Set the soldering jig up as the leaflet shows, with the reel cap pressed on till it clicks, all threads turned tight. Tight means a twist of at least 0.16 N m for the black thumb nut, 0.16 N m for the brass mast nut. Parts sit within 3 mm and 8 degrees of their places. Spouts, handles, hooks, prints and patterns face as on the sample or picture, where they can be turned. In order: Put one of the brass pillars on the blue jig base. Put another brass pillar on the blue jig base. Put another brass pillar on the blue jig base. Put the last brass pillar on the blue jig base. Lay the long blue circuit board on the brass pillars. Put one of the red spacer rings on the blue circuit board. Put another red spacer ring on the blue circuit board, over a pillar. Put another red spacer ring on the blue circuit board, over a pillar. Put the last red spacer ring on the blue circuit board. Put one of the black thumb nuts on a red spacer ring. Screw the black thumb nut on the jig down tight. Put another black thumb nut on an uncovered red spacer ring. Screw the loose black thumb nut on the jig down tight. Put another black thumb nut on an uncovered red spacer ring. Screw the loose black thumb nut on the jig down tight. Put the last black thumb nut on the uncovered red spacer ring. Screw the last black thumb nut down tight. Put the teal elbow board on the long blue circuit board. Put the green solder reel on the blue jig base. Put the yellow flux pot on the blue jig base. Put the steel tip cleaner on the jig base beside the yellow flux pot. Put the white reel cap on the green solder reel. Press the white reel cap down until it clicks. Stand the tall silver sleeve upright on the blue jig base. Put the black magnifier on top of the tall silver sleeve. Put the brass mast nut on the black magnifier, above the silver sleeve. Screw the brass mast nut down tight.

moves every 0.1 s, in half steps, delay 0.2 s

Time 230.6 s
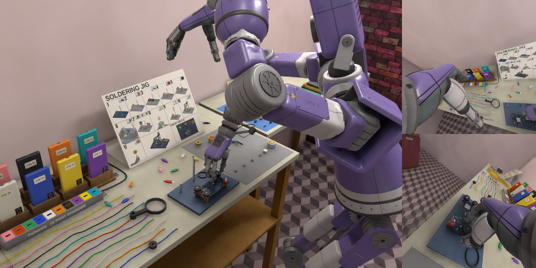C531 R520704524500600500435500424037t515521625i524571625m506573625r490540566e568631605 L498582488500600500598500482096t515512623i521394624m504394625r487393622e530578423

R489500495
R466500488
R462500487
R489500493
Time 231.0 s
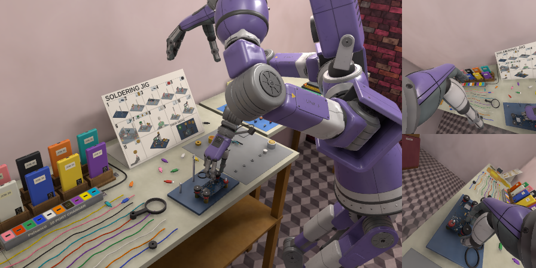C531 R519704523500600500435500424038t515520625i524573625m506573625r490540566e568631605 L499582489500600500598500482096t515512623i521394624m504394625r487393622e530578423

R514498495
R525498490t502505499
R523500481t504505499
R513500472
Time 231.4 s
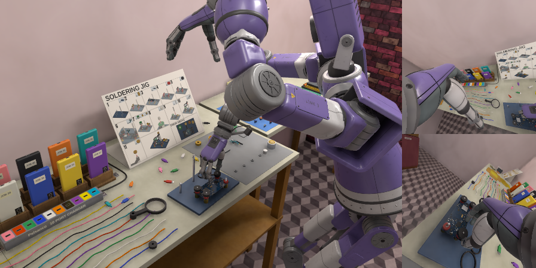C531 R517704522500600500435500424041t512517625i524573625m506573625r490540566e565631603 L498582489500600500598500482096t515512623i521394624m504394625r487393622e530578423

R520500484t504508499
R546500521t502509499
R551500543
R520500536t499499500
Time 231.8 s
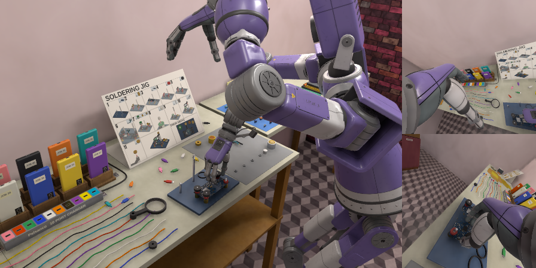C531 R522704519500600500435500424038t516521624i524573625m506573625r490540566e566633602 L498582488500600500598500482096t515512623i521394624m504394625r487393622e530578423

R483500519t498497501e497482503
R461502524
R463502534m499494499
R477502536m499494499
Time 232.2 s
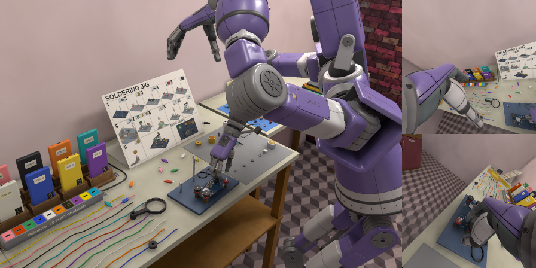C531 R523704526500600500435500424039t515521624i524573625m507577626r490540566e571630607 L498582488500600501598500482096t515512623i521394624m504394625r487393622e530578423

R478502513m500498500
R467502465i499493500m500501500
R467500441i499493500
R491500461i500498500
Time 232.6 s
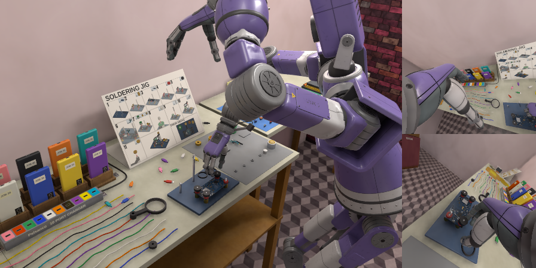C531 R519704529500600500435500424038t515520625i524575625m506572625r490540566e571628608 L499582489500600500598500482096t515512623i521394624m504394625r487393622e530578423

R515500487i500501500
R525498490
R523500481t504503500
R513500470t506504500
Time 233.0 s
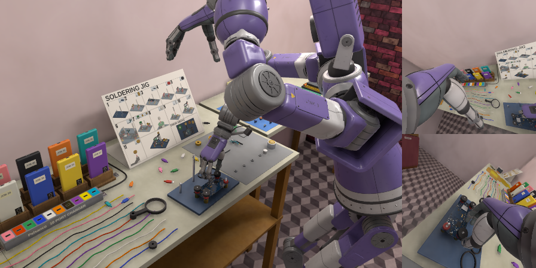C531 R517704522500600500435500424040t511518625i524572625m506573625r490540566e566631603 L498582489500600500598500482096t515512623i521394624m504394625r487393622e530578423

R509500481t507506499
R509498514t508510499
R506498536t506512499e521482524
R503500530t502507499
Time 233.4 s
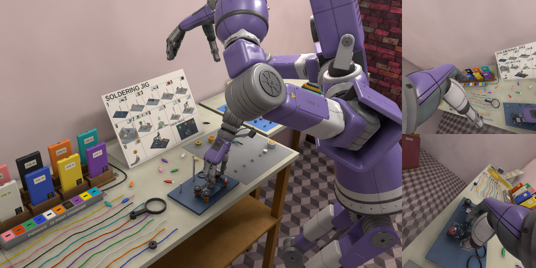C531 R520704519500600500435500424043t516516625i524573625m506573625r490540566e565633602 L498582489500600500598500482096t515512623i521394624m504394625r487393622e530578423

Rt499502500
Rt497497500
hold
R502500500500492500500t498498501i500499500
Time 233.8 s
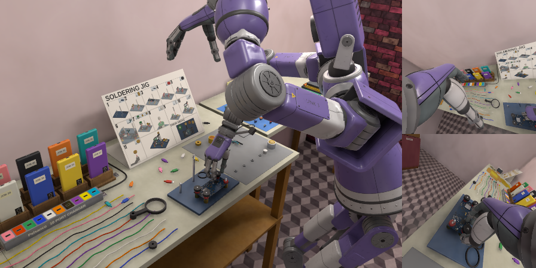C531 R520704524500600500435500424034t518525624i524573625m506573625r490540566e568631605 L498582489500600500598500482096t515512623i521394624m504394625r487393622e530578423

R502500500500478500500t499506499i500496499m500497499r500500499
R500500498500462498500t499500500i500498500m500499500r501500500e471456491
R498500500500450498500t500504500i500498500m500498500
R498500501500444500500t501512498i499494499m500494499r500500498
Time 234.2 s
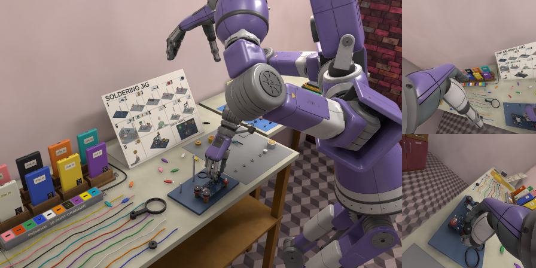C531 R521704524500600500443500418032t516524624i524571625m506572625r490540566e567629605 L499582489500600500598500482096t515512623i521394624m504394625r487393622e530578423

R497500503500438502500t500502500i500499500m500499500r499500500e479496483
R500500500500432500500t500509498i500494499m500495499r500500498e492536484
R500498498498424500500t498493501i501503501m500502501r500500501
R500498498498418500500t498493501
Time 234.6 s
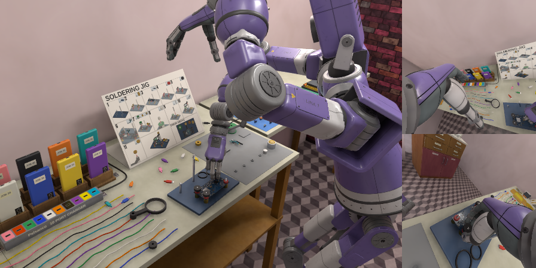C531 R520705524500600501481501402025t517529624i523568625m506569624r490540565e561622602 L499582489500600500598500482096t515512623i521394624m504394625r487393622e530578423

R500498498498428500500t499495501i500498501m500498501
R500500498500458500500t500499500i500495500m500494500
Ri500494500m500495500
Ri500494500m500495500
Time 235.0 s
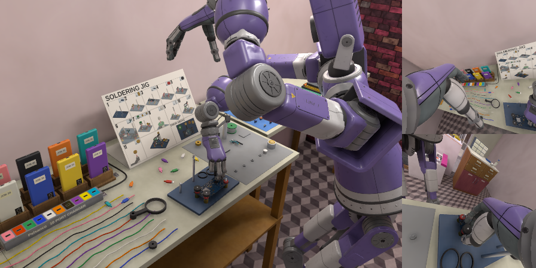C531 R521704524500600499532499405029t515524624i524567626m506568625r490540566e557629596 L498582488500600500598500482096t515512623i521394624m504394625r487393622e530578423

R500500500500502500500i500497500m500498500
Rt501509498i499496498m500496498r500500499
Rt502520495i498492496m500492496r500500497
Rt503527491i498488495m499488494
